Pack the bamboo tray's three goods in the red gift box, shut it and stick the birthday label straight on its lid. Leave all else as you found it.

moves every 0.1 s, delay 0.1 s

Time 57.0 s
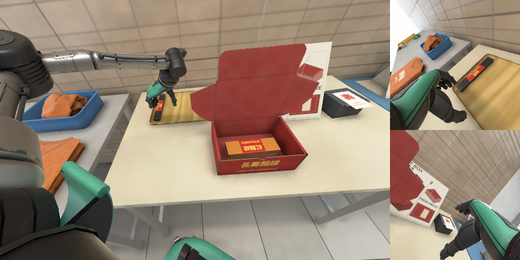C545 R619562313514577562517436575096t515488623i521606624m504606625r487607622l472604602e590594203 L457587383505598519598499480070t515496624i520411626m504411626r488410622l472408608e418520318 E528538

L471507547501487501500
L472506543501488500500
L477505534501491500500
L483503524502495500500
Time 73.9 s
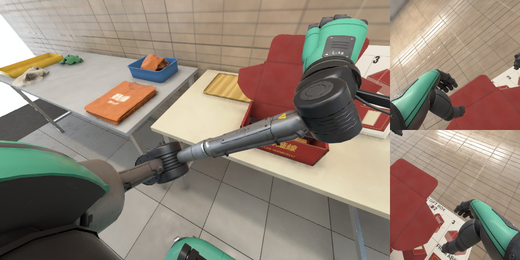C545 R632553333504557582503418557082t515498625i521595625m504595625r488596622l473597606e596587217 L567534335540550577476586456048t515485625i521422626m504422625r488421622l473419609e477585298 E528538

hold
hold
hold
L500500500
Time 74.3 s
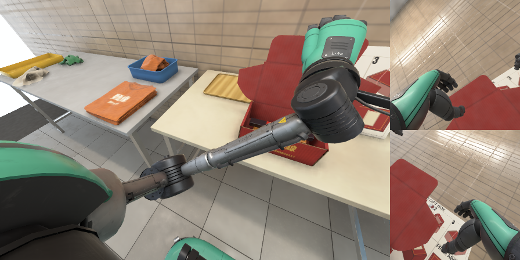C545 R632553333504557582503418557082t515498625i521595625m504595625r488596622l473597606e596587217 L567534335540550577477587456048t515485625i521422626m504422625r488421622l473419609e478587295 E528538

E496499
E477497
E445492
E411488
E386484
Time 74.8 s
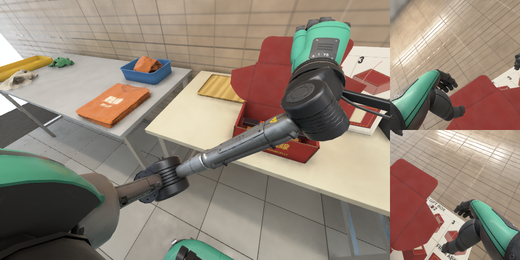C545 R619553347495557582497418557082t515498625i521595625m504595625r488596622l473597606e597587228 L554534342531550581482587454048t515485625i521422626m504422625r488421622l473419609e471587292 E522537

E378483
E389484
E419488
hold
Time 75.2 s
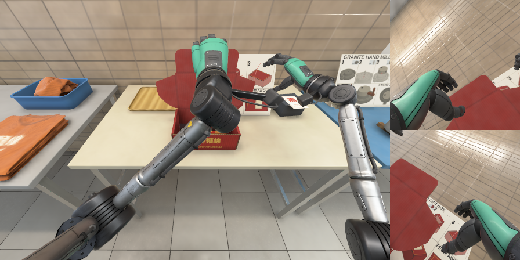C542 R553554388458557571471418550082t515498625i521595625m504595625r488596622l473597606e587588271 L497535354490550586505587450048t515485625i521422626m504422625r488421622l473419609e446588271 E494533

hold
hold
hold
hold
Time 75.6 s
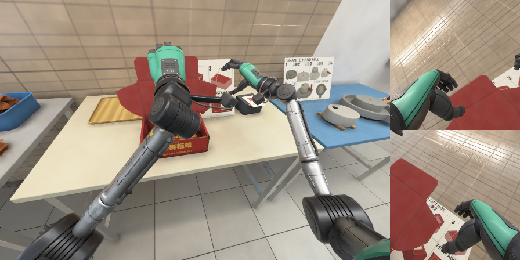C541 R535555393451557566466418546082t515498625i521595625m504595625r488596622l473597606e582589281 L484536353481550585510587451048t515485625i521422626m504422625r488421622l473419609e442589265 E488532

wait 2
R505499498 L498500512e491491509
R510498497500501500500 L496500525e481480517
R508499498 L493500537e475470523
L492500542e480469521
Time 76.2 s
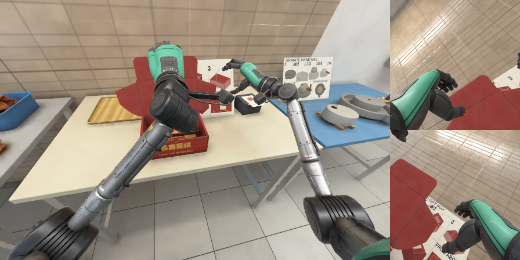C541 R538554392451557566466418546082t515498625i521595625m504595625r488596622l473597606e583589280 L483536359481550585510587451048t515485625i521422626m504422625r488421622l473419609e436582270 E488532

L490500546e492475516
L490500546500500500500e502481513
L492501542e506485510
L493505535e506489508
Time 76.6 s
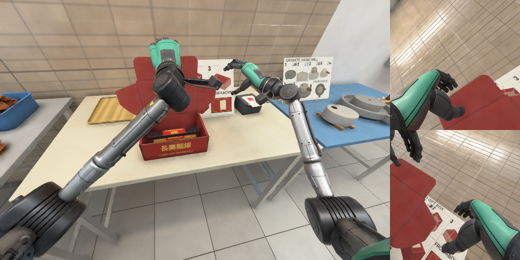C541 R538554392452557566466418546082t515498625i521595625m504595625r488596622l473597606e583589280 L478536378480550584511587451048t515485625i521422626m504422625r488421622l473419609e435573276 E488532

L496509522e503496503
L498514508501500500500e500504498
L501513496507500501500e496511493
L502510491513500502500
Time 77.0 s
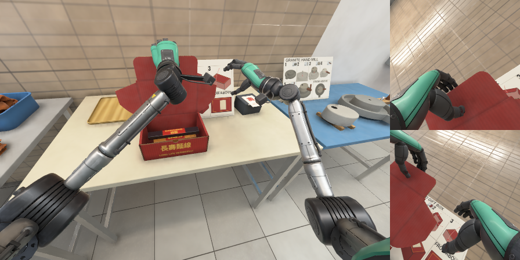C541 R538555392451557566466418546082t515498625i521595625m504595625r488596622l473597606e583589279 L477540385480549585511587452048t515485625i521422626m504422625r488421622l473419609e435573276 E488532

L503509488517500503500
L502507488519500504500
L502508488521500504500i500500499
L503510488520500504500
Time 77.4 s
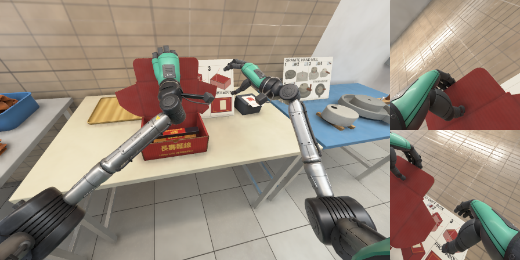C541 R538554392451557566466418546082t515498625i521595625m504595625r488596622l473597606e583589280 L478542381478526594506597475048t515485625i521421626m504422625r488421622l473418609e432579271 E488532

L504513485514500503500l499501500
L504516483507500502500l499503501
L504522483i501503500r499502499
L503527486i501505500l500506501e495510490
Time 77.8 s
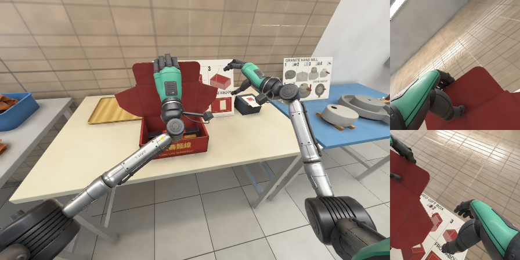C540 R538554392451557566466418546082t515498625i521595625m504595625r488596622l473597606e583589280 L479545374477508597501600492050t515485625i521417625m504422625r488418622l472414608e430583268 E488532

R500501502 L502534490499500499500i501508500r500505499l500508501e496510490
L501538495i500510500r500507499l500510501e498510490
L500534498i500509500r500507500l500510501e500508492
L500526498i500506500r500504500
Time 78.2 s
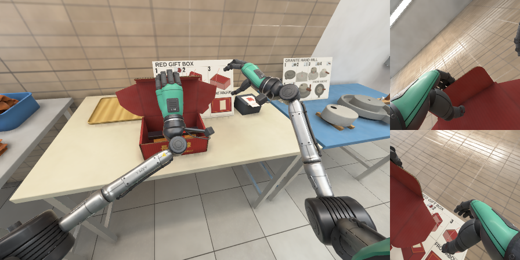C541 R538554392451557566466418546082t515498625i521595625m504595625r488596622l473597606e583589280 L481557369477508597501600492048t515485625i522422625m504421626r487421621l472419609e429587264 E488532

L500524499r500502500
L499522502i499505500
L499522506r501501500l500497500
L498521508l500495500
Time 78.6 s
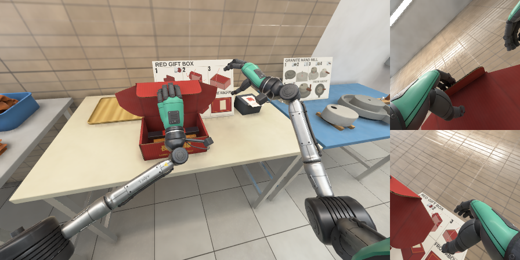C540 R538554392451557566466418546082t515498625i521595625m504595625r488596622l473597606e583589280 L481565369478507597501600493049t515485625i521422626m504420626r487422621l472424609e430588263 E488532

L498518508m500502499r501500500
L498513507i500506499m500503499r500499500
hold
L499502502r499499500
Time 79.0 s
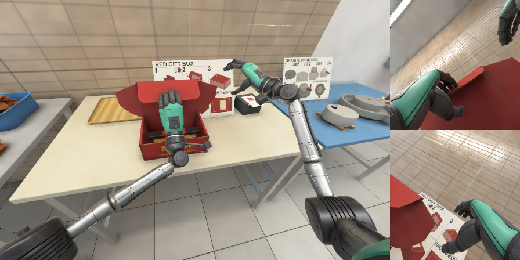C541 R538554392451557566466418546082t515498625i521595625m504595625r488596622l473597606e583589280 L480571371478508597501600492048t515485625i521422626m504421625r488422621l472419609e431588263 E488532

L500497499m500503500
L500493496
L500486494i500503500
L500480494m500501500
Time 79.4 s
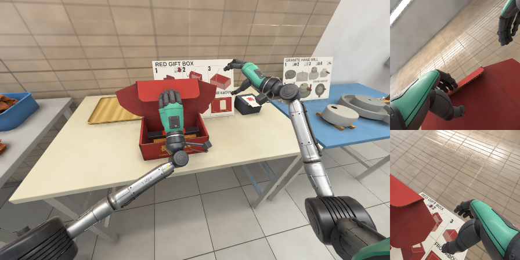C541 R538554392451557566466418546082t515498625i521595625m504595625r488596622l473597606e583589280 L481569370478508597502600492046t515485625i521424625m504423625r487422621l472419609e430589262 E488532

L500474497i500501500
L498471498m500499500
L492474489
L483481478i500499500m500498501
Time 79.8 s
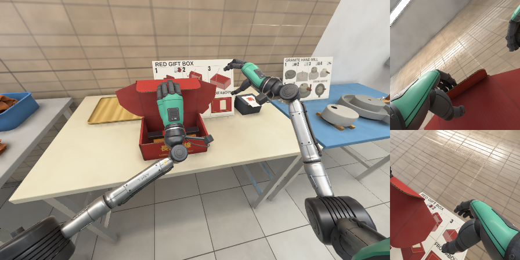C541 R538554392451557566466418546082t515498625i521595625m504595625r488596622l473597606e583589280 L480558368477509597502600492046t515485625i521424625m504423625r487422621l472419609e428588262 E488532

L468490474m500499500
L455496477i500499500
L447501481i500498500
L444503484
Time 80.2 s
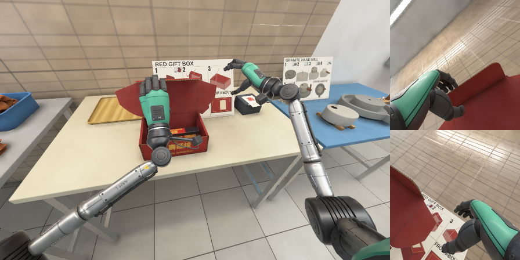C541 R538554392451557566466418546082t515498625i521595625m504595625r488596622l473597606e583589280 L467554359478509597501600491047t515485625i521423625m504422625r487422621l472419609e413589252 E488532

L443503486500500499500
L443503488499500499500
L445503493495503500500e458476469
L448502500490507500500
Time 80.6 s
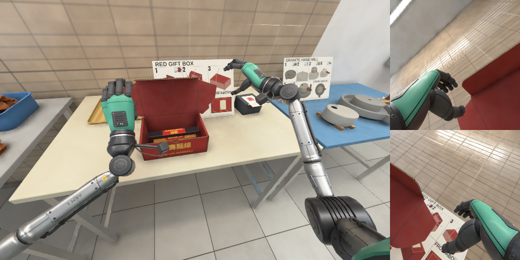C541 R538554392451557566466418546082t515498625i521595625m504595625r488596622l473597606e583589280 L444556353479510597502599490048t515485625i521422625m504422625r487422621l472419609e396583238 E488532

L455499508486510500500
L465499512485512500500
L472498515484512500500
L476499516484512500500
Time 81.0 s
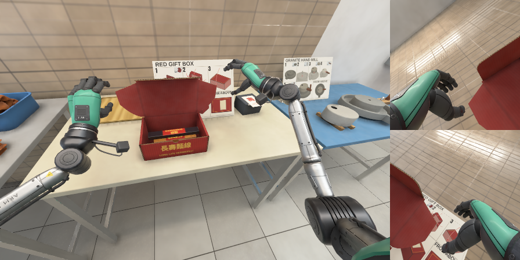C541 R538554392451557566466418546082t515498625i521595625m504595625r488596622l473597606e584589280 L427556356493528596499596471048t515485625i521422625m504422625r487422621l472419609e384569231 E488532

L479498517484512500500
L481499518484512501500
L484498517485512501500
L486498515487511500500
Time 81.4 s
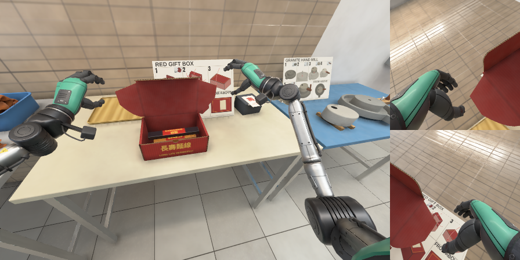C541 R538554392452557566466418546082t515498625i521595625m504595625r488596622l473597606e583589280 L419557362509549587493587451048t515485625i521422625m504422625r487422621l472419609e379557232 E488532

L490498509492507500500
hold
L500500500
hold
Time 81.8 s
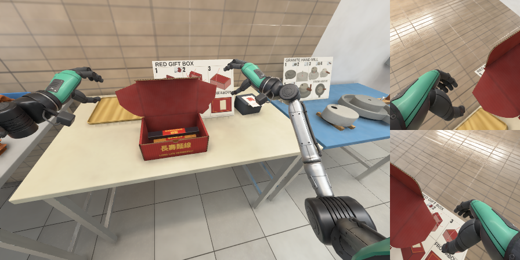C541 R538554392452557566466418546082t515498625i521595625m504595625r488596622l473597606e583589280 L416556365516557581489582444048t515485625i521422625m504422625r487422621l472419609e378551234 E488532

R499500502t500497500i500503500m500504500r500504500l500503499 L501499503t500503500i500497500m500497500r500497500l500497500
R493502513501498501500 L503499514501501500500t500508500i500492500m500492500r500491500l500492500
R485503526503497502500 L506499527502503500500t500513500i500487500m500487500r500486500l501490499
R482504531503496502500 L507501533503503499500t500516500i500484500m500484500r500484500l501489497
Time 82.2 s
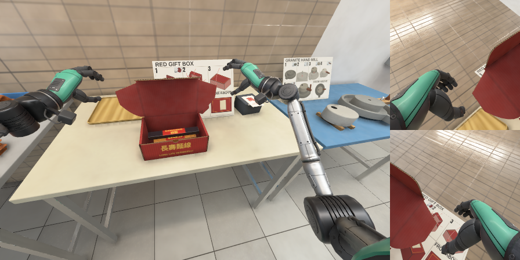C540 R536555396450556566466417545089t515495625i521598625m504599625r488599622l473598606e580587284 L417556369517556581488583445059t515490625i521416625m504416625r487415621l472412610e380553240 E488532

R482504528502497501500 L506503532503503499500t500513500i500488500m500487500r500488500l500490496
R483503521502498501500 L507503526m500493500
R483501514502499501500 L509501520502501500500
R484501506 L512500512
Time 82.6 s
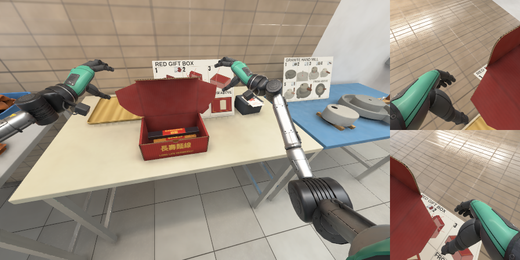C541 R528557406446553565466415541089t515495625i521599625m504599625r488600622l473598606e573583290 L420557381520554582487584448088t515505625i521402625m504401625r487401621l472401605e387557249 E488532

R486500499 L513501505
R489500496 L512499501
R490500494 L511499498500500500500
R492499492 L510499495
